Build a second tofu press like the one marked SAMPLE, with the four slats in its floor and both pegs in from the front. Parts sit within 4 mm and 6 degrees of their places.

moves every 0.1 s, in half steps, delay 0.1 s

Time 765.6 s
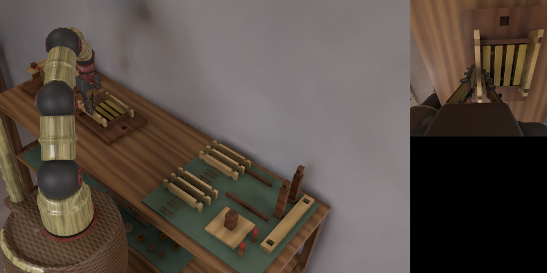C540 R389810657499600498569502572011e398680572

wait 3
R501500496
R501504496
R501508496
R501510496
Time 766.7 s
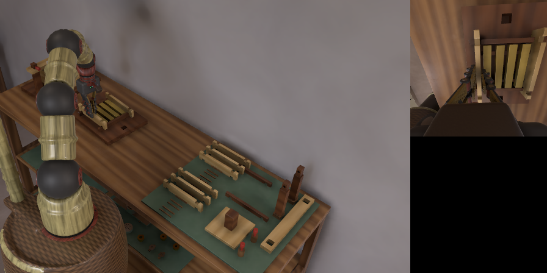C540 R389814656499600498569502572011e398682573

R501506496
R499504496
hold
R500498498500500500500
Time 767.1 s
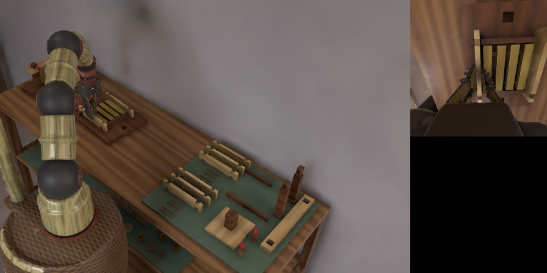C540 R389817656499600498569502572011e398683573

hold
hold
R500496498500500500512
hold
hold
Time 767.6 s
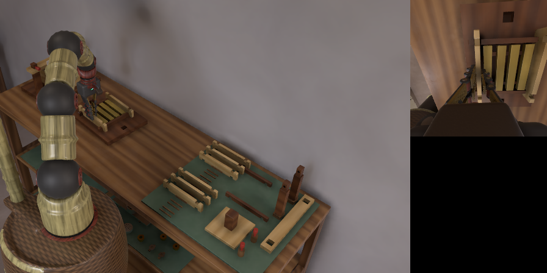C540 R389817656499600498569502572011e398684574

hold
hold
R501496496
hold
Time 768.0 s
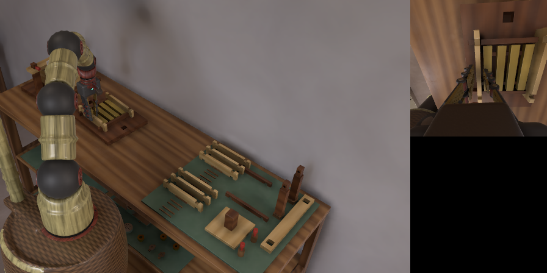C540 R389817656499600498569502572024e398684574

hold
R503480496
R509452491
R529440476
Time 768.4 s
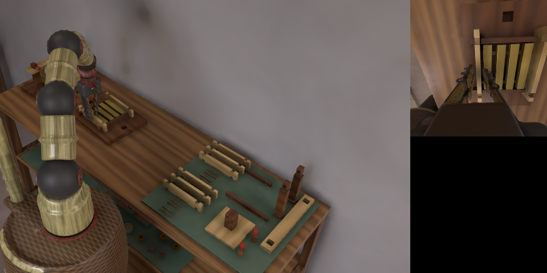C540 R390815656499600498569502572024e398683573

R558452450
R582472433500500500504
R590484432
R590492430500498498500
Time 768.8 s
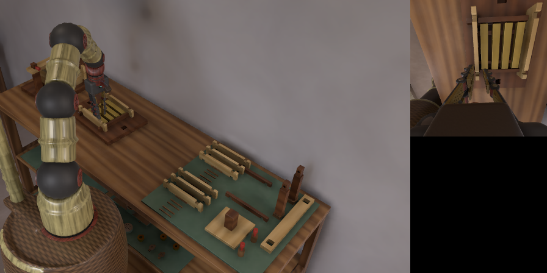C540 R403807645499600499569502572024e404672565

R588496430
R588496430
R590494430
R590494428498498500500
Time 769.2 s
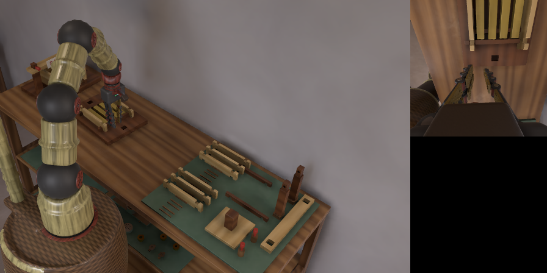C540 R422806631499600499568501573028e413665556

R590496428
R590498430500498498500
R590496432
R590496430500498498500
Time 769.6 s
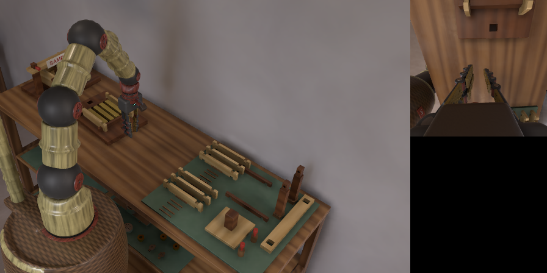C540 R442806616499600500567501574028e423660548

R590496428
R590494430500498498500
R590494430
R590496430
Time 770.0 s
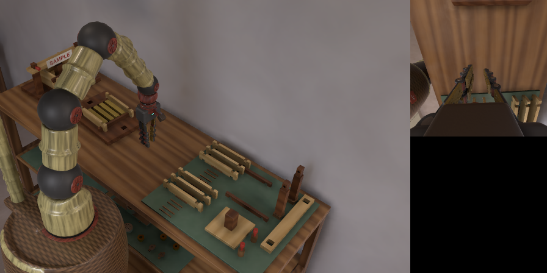C540 R461805602499600500566501575028e432657540

R590498430500498498500
R590496430
R590496430
R590496430
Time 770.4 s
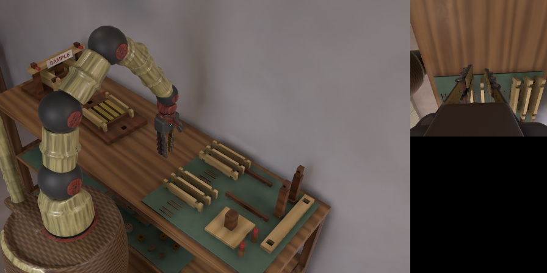C540 R480805587499600501565500576028e441656532

R590498430498498498500
R590500430
R588502432499498496500
R577508442
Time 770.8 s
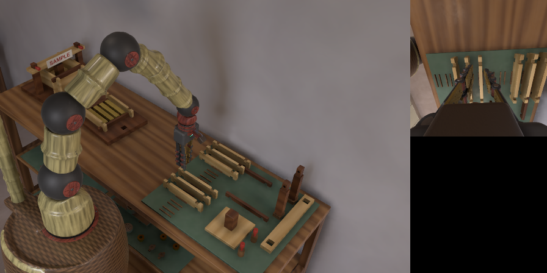C540 R499806572499600500565501576028e450656526

R559518454
R537520471
hold
hold
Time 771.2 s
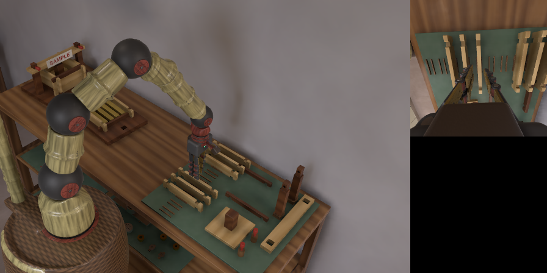C540 R510810564499600500564500577028e457659522

hold
R498496498500500500500
hold
hold
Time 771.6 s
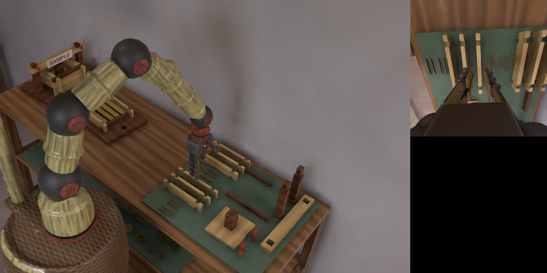C540 R510809564500600500564500577028e457659522

R500524500
R498548500
R498554498
R500538500
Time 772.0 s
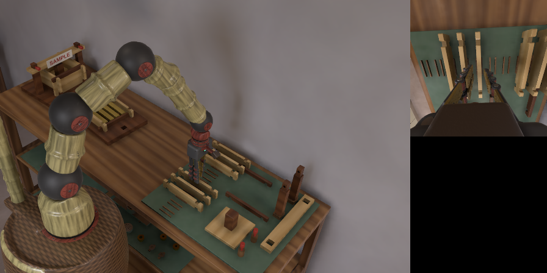C540 R510816564499600500564500577028e460662525

R498520498
hold
hold
R500496498500500498479
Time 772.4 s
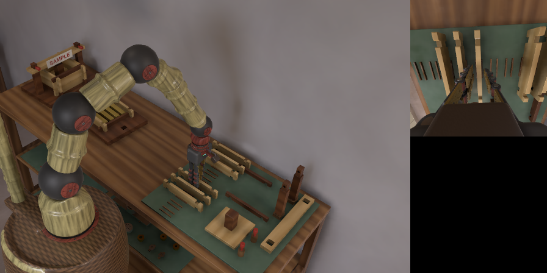C540 R510820564500600500564500577028e462666526

hold
hold
hold
hold
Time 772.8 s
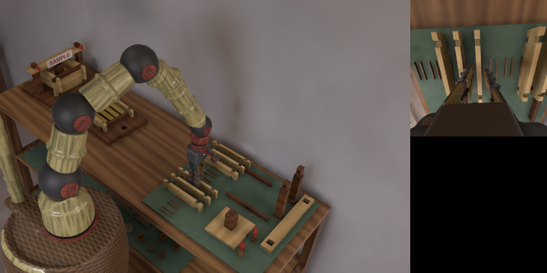C540 R510820564500600500564500577023e462666526

hold
hold
hold
hold
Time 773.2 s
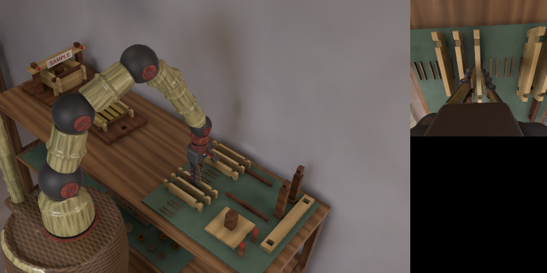C540 R510820564500600500564500577012e462666526

hold
R494466501
R487440510
R464436533500508500500
R437454556500518502500
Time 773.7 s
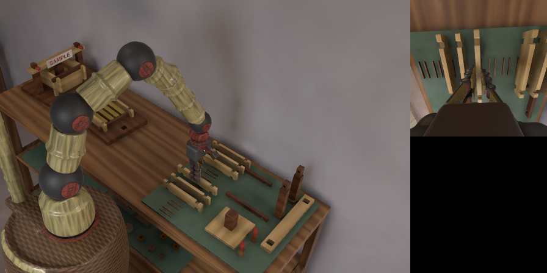C540 R509814565501600500564499577011e459662525

R425470572500526502500
R423480578500530502500
R421488577500532502500
R419492577500532502500
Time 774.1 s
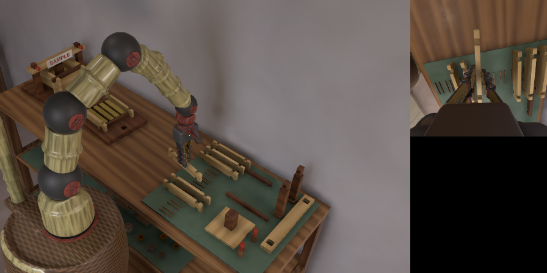C540 R495808579501600500577500564011e449658529

R419492575502532502500
R421492575502534502500
R421492575502534502500
R421492575501532504500
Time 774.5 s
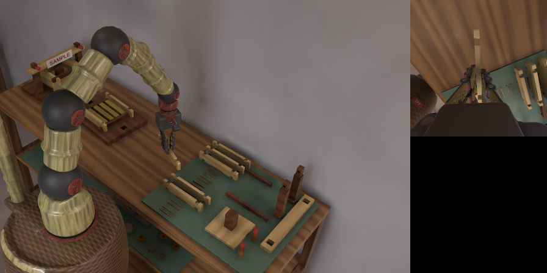C540 R478806596501600499590500544011e440658537

R421492577501532504500
R423492576502532502500
R421492575502532502500
R421490575502534502500
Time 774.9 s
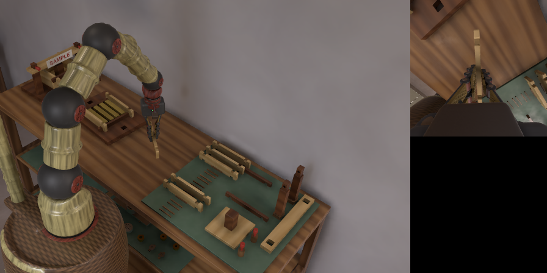C540 R461805612500600499598500521011e433660545

R421490575502534502500
R421492577502532502500
R421492575502532502500
R423490574502532502500
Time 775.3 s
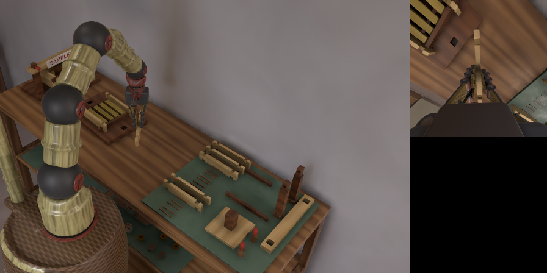C540 R443804629500600499600500497011e425664554

R423490574502532502500
R423492574502532502500
R421492575502532502500
R421492573502532502500
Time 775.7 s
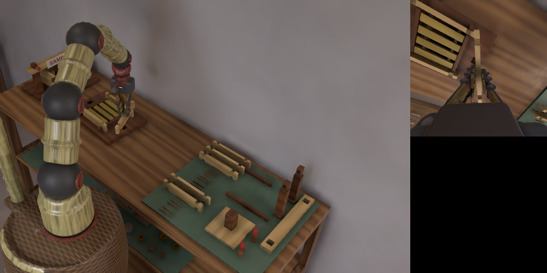C540 R427803646499600500596501473011e417670562

R423490572502532502500
R423490574502532502500
R423490574502532502500
R423494572502532502500
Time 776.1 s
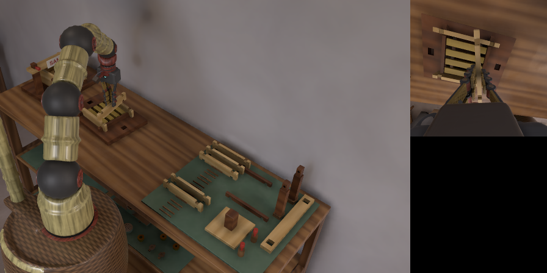C540 R410802662499600500587501450011e408678571

R426498570502530502500
R432504565502526502500
R448510549502516502500
R465516529
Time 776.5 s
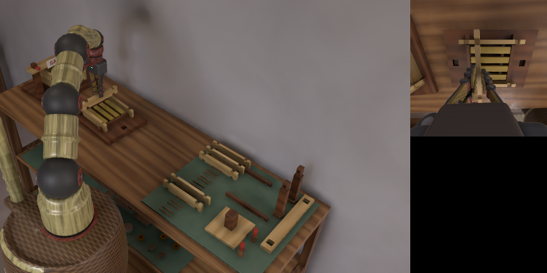C540 R394802678499600500573501432011e401691581

R485510512
hold
R501494496
R501496496502500500500
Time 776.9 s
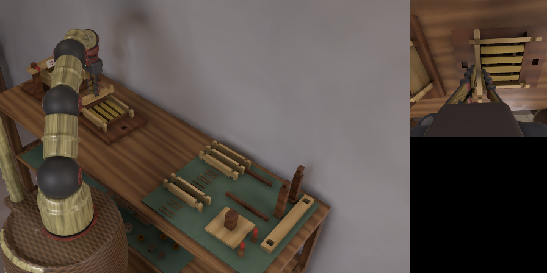C540 R389805683498600501572502430011e398696584

hold
hold
hold
hold
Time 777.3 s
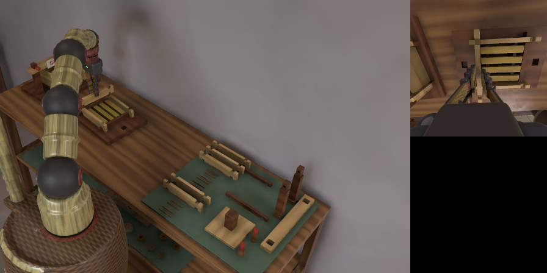C540 R389805683498600502572502430011e398696583

hold
R501494494
hold
R501494496
hold
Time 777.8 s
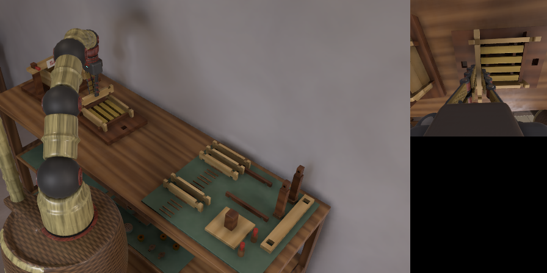C540 R389805683498600502572502430011e398696583

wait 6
R498500498
R498506500
R498510498
R500510498
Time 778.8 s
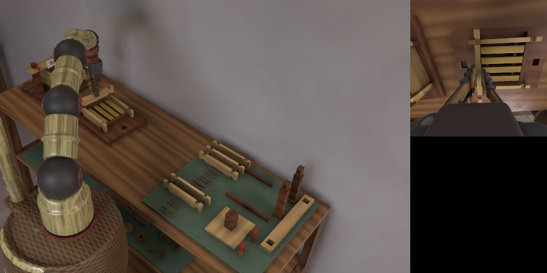C540 R389806683498600502572502430011e398697584

R499510496
R499512496
R499510496
R501510496
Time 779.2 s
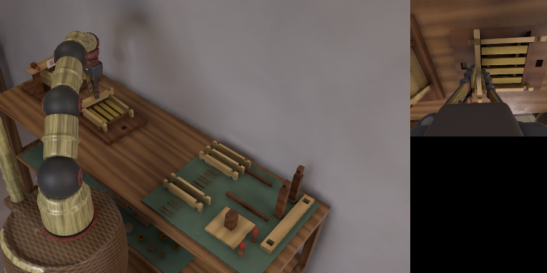C540 R389809683498600502572502430011e398699584

R501506496
R499504496
R499500496
hold
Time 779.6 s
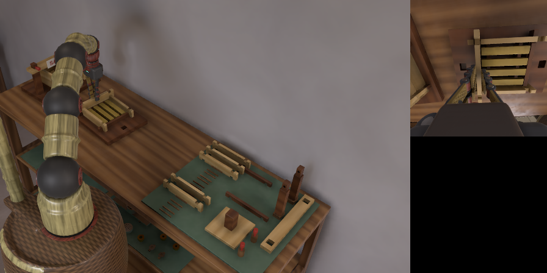C540 R389812683498600502572502430011e398700585

hold
R501496496500500500512
hold
hold
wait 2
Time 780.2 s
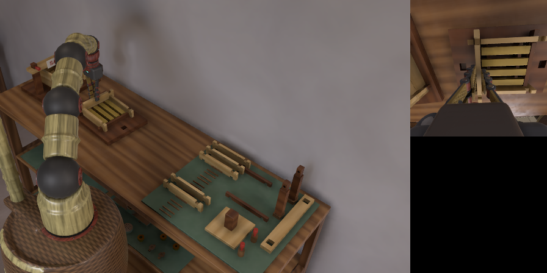C540 R389812683498600502572502430013e398700585

hold
hold
hold
R501480496
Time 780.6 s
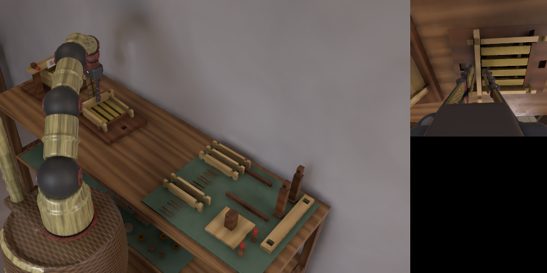C540 R389812683498600502572502430024e398700585

R507454491
R529442478500504500500
R561452458500514500500
R585472443500522500504
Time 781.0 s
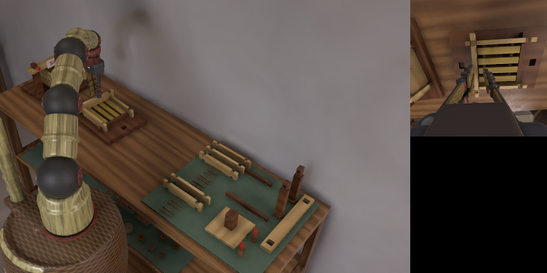C540 R393804680498600502570502429024e399694582

R593486438500526500500
R591494438498528500500
R589498438498530498500
R591498438498530498500
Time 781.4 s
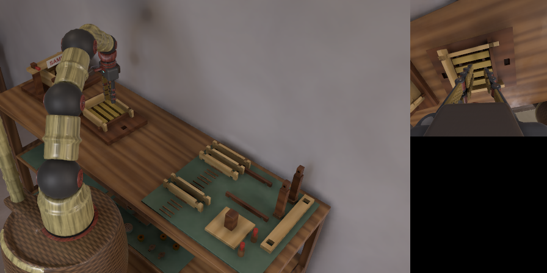C540 R413802668498600502555503416028e409682574

R591498438498528498500
R593498438498528500500
R593498438498530500500
R591498438498530498500
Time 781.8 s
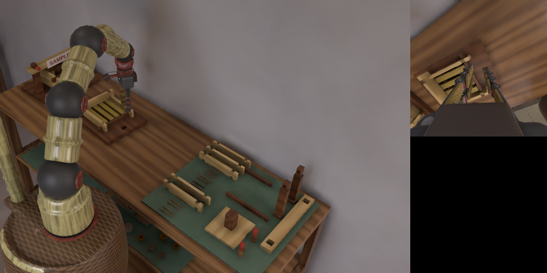C540 R432803655499600502535502406028e418675567

R589498438500528498500
R591498438500528498500
R593498438498528498500
R591498438498528498500
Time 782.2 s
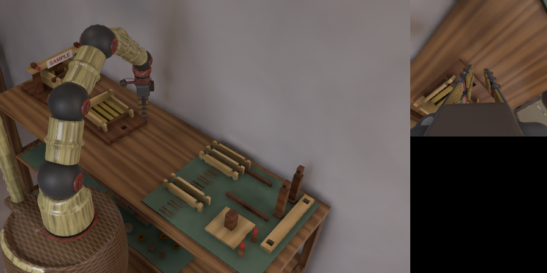C540 R452803642500600502514502401028e428670560

R591500438498530500500
R591498438498530500500
R591498438500528498500
R591498438500528498500
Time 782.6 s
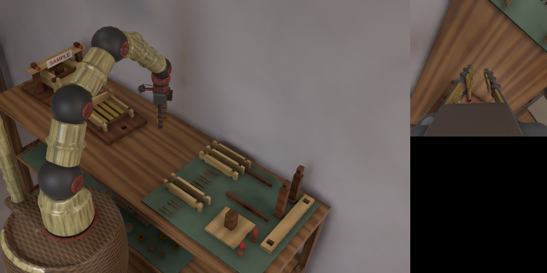C540 R472804629499600501492501400028e438668554

R591498438498530498500
R593498438498530498500
R591500438500528498500
R591500438500528500500
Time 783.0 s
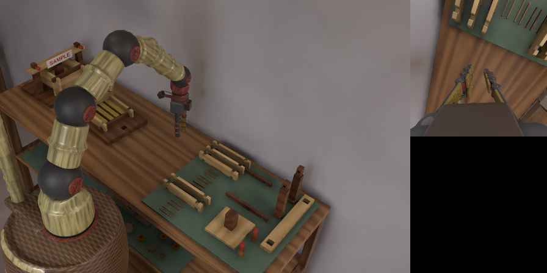C540 R492804616500600501470501405028e447667548

R591498438498528500500
R593498438498528498500
R591500440500530498500
R589502440500530498500
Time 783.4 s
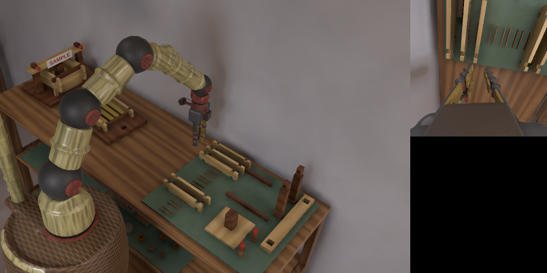C540 R512805603500600500451500413028e457668542

R587506440498528498500
R576512448498520500500
R557520460500510500500
R533520476
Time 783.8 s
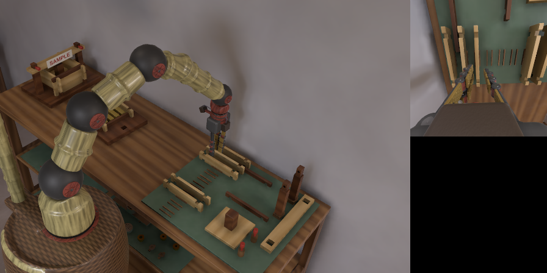C540 R529807592499600500436499423028e467671537

R511508489
hold
hold
R498496498500500498500
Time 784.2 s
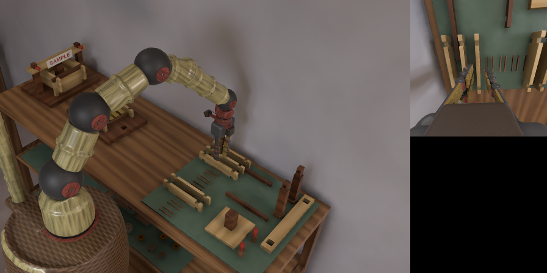C540 R532809590499600500436500423028e470674536

R500498498
hold
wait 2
R496498501
hold
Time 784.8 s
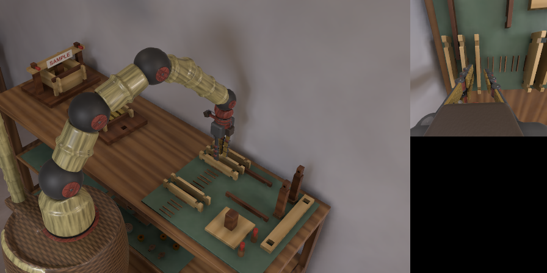C540 R532809590500600500436500423028e470673536

R496498501
hold
hold
R500524500
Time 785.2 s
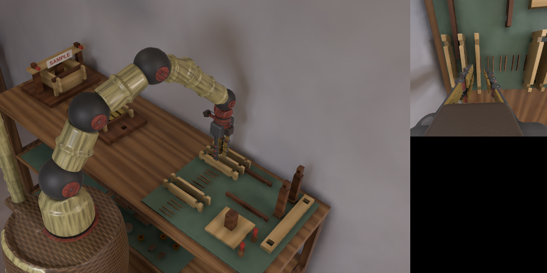C540 R532810590500600500436500423028e470674537

R500548500
R498554500
R500538502
R498518498
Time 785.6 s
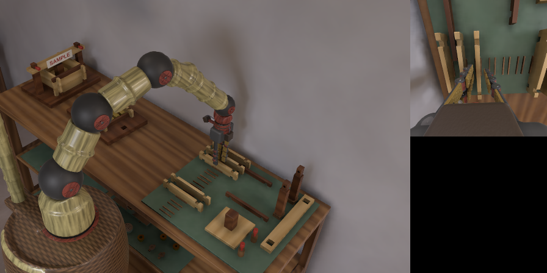C540 R532818591500600500436499423028e472679539

R498504496
hold
R498496498500500500479
hold
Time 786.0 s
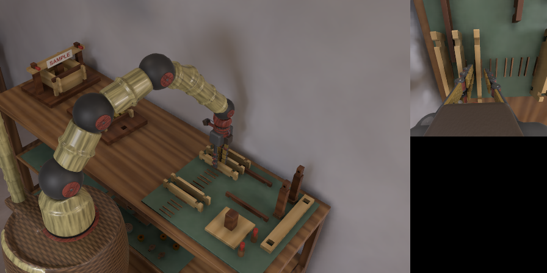C540 R532821590500600500436500423028e473680540

hold
hold
hold
hold
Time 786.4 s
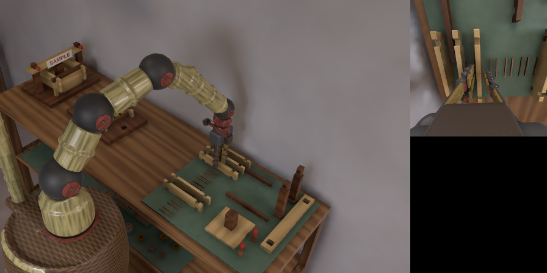C540 R532821591500600500436500423020e473680540

hold
hold
hold
hold
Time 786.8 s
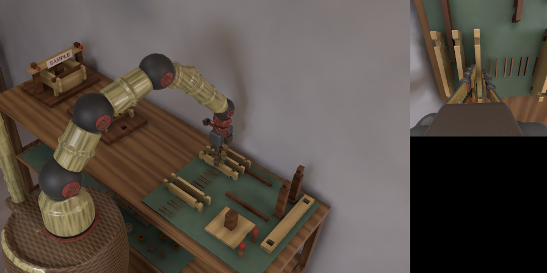C540 R532821591500600500436500423011e473680540

R496468501
R487440506500498500500
R457432524500490500500
R424450540500478500500
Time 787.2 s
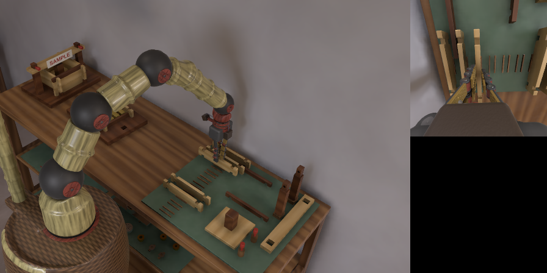C540 R530813592500600500437500422011e470676538

R408470550500470500500
R404480555500464502500
R404486555498462502500
R406488552500462502500
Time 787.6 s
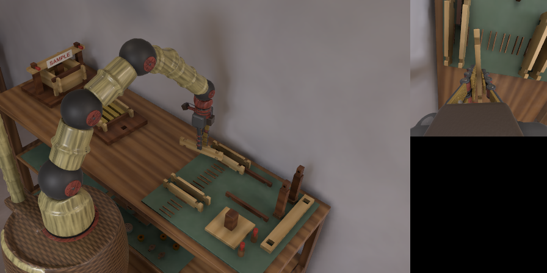C540 R510807603501600500457500410011e459670542

R406490550500462502500
R404490551500462502500
R404492551500462502500
R406490550500462502500
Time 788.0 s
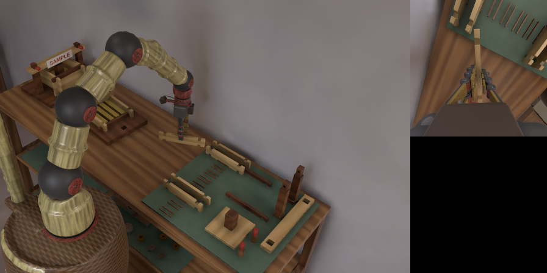C540 R490806615500600499484499401011e449667547

R406488552500462502500
R406490552500462502500
R406490552500462502500
R406490550502462502500
